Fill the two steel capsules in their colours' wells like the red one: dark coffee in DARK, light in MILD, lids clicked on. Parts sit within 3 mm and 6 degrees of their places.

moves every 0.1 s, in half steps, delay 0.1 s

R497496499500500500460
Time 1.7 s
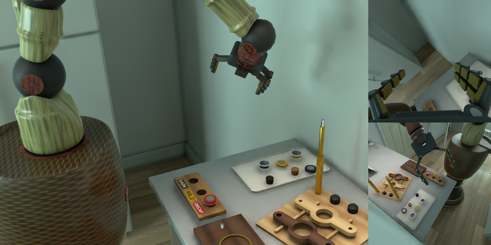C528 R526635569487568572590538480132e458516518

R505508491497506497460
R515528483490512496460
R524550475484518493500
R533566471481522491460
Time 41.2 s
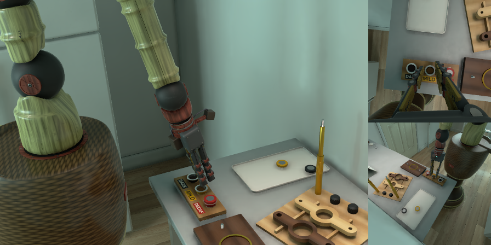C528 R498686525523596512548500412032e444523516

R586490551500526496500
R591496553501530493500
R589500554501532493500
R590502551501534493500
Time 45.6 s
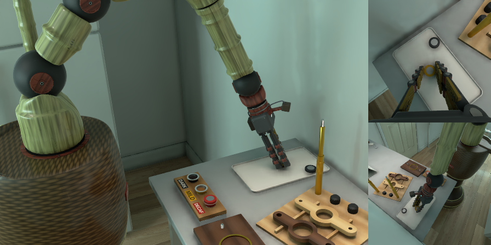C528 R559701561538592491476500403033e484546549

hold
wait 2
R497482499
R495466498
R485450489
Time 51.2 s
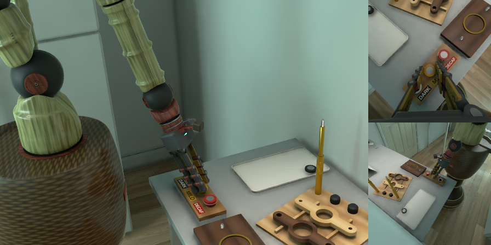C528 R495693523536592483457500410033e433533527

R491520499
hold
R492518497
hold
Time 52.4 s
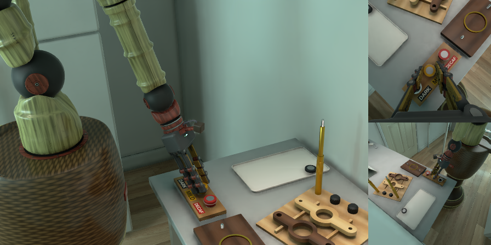C528 R495694524535592483456500410037e433533526

hold
hold
hold
hold
R499478498
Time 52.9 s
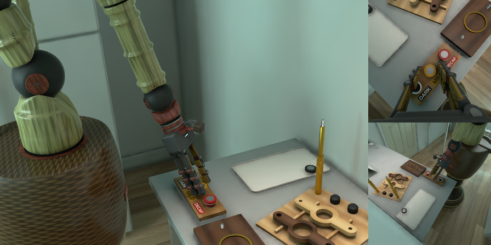C528 R495694524536592483456500410047e433533526

R504460500
R527456508
R552464515499502503505
R582476525499504503500
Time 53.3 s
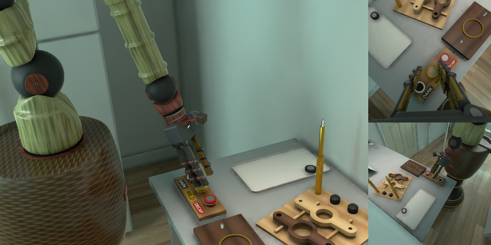C528 R499687525536592483456501410047e433528527

R599488530500506500500
R605496534499508498500
R603496533499508498500
R600500532502508499500
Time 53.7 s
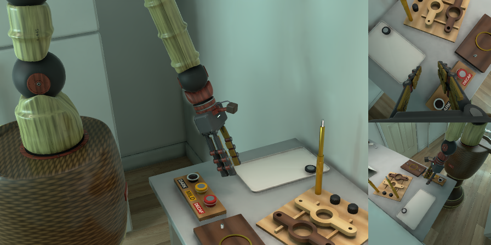C528 R520685532534592480452499412051e452526533

R604502533502508499500
R604504533501508497500
R604506533499508498500
R602508532499508498500
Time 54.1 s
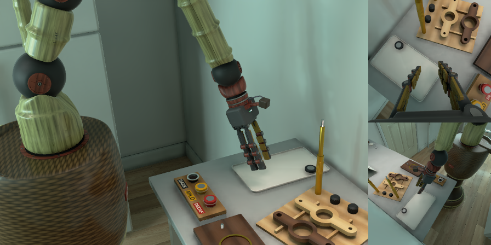C528 R543687539532592479446499416052e469530539

R603510533501508497500
R600512532501508497500
R594514528501508497500
R579514524501506497500
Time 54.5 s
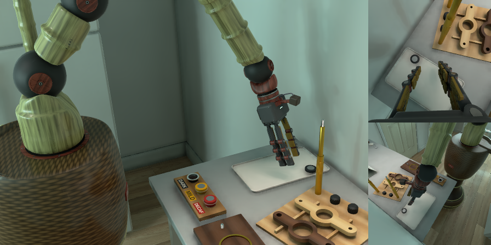C528 R565690547530592477441499419052e482540544

R564512519499504498500
R547510513
R530508509501502497500
R514504503
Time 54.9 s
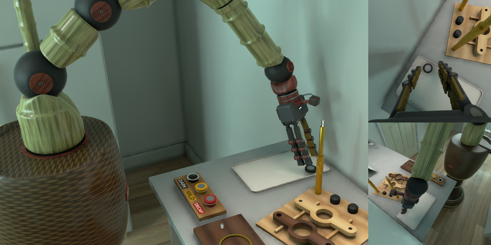C528 R578694551529592475438498421052e490550547

hold
hold
hold
hold
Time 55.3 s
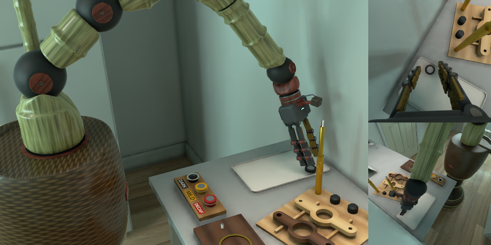C528 R579694552530592476438499422052e491552547

R498508496500500500497
R498520496
R498526496
R500522496
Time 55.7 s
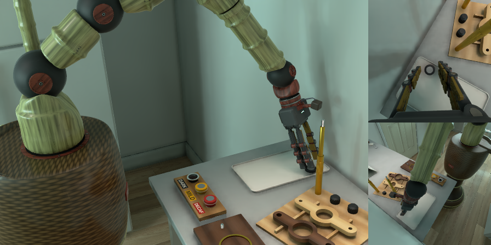C528 R579697551530592476438499422049e491554547

R498516496
R497508497
R497500499
hold
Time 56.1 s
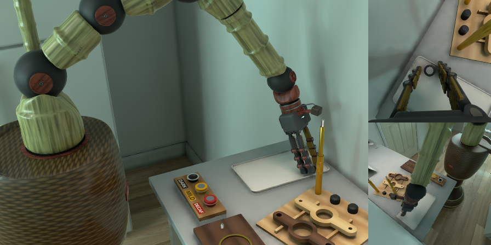C528 R579701551530592476438499422049e493557547

hold
R499496498500500500481
hold
hold
hold
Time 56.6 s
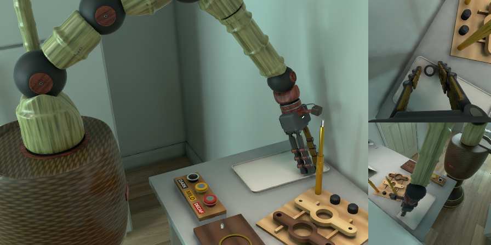C528 R580701551530592476438499422049e493557548

hold
hold
hold
hold
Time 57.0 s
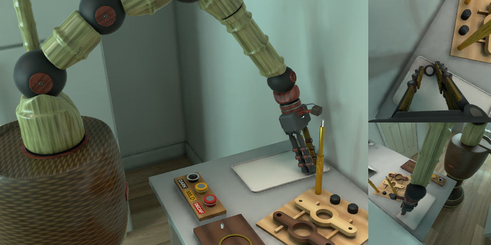C528 R580701551530592476438499422034e493557548

hold
R497496497499500498495
hold
R497496499
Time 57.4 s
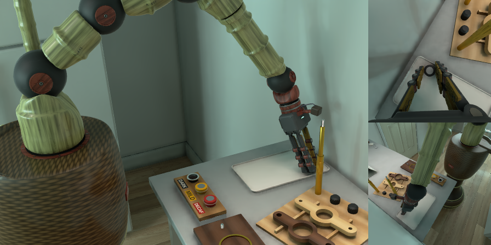C528 R579701551530592475438499422033e493557548

hold
hold
hold
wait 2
R497480499
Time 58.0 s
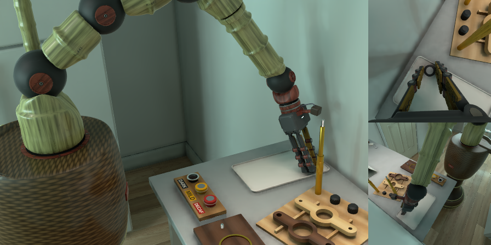C528 R580701551530592475438499422033e493557548

R495464498
R481448495
R459446491501498502500
R429452486501496502500
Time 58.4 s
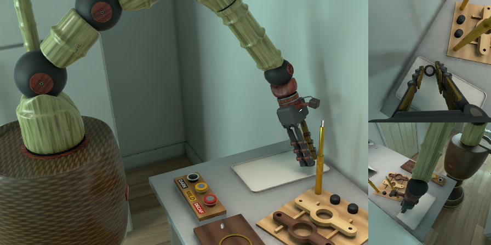C528 R577694551531592475438500421033e490552547

R405464481500492500500
R392476480500488500500
R390482480501488502500
R390488480501488502500
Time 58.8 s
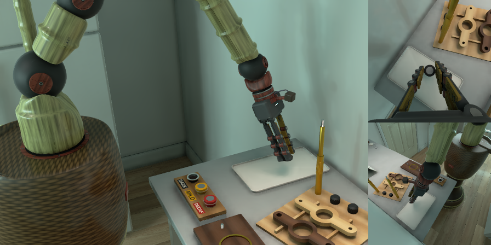C528 R557687547533592478444500417033e479538544

R391492478499486503500
R389496479499484503500
R389496479501484502500
R389498479501486502500
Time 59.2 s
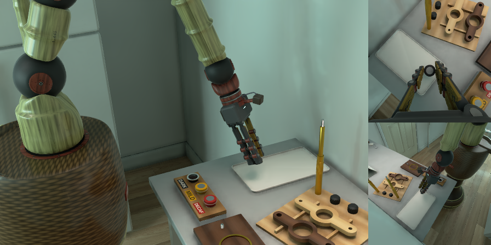C528 R534686543535592482454500411033e466529541

R389500479501486502500
R392502480501486502500
R397504480501486502500
R413506482501488502500
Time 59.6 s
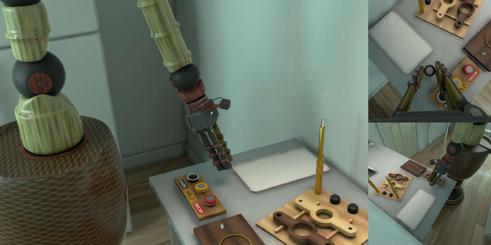C528 R511686539537592486464500407033e448527536

R429506486498488501500
R448506489498490501500
R465504493501494502500
R481502495
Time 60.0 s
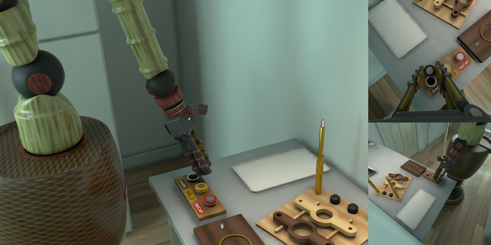C528 R497688537537592488471499404033e434528532

hold
hold
hold
hold
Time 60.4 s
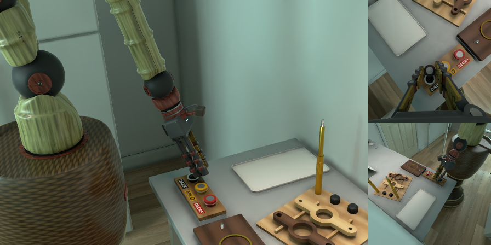C528 R496688536537592489472500404033e433528531

R487498501
R476500505
R471502508
R473504509
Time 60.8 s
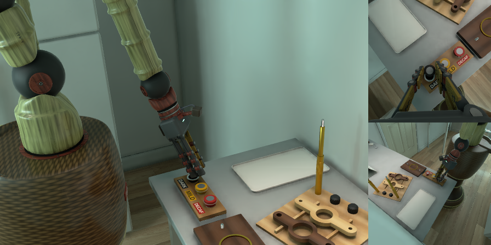C528 R493689537537592489472500404033e431528531

R480508504
R490508502
R494508500
R497506499
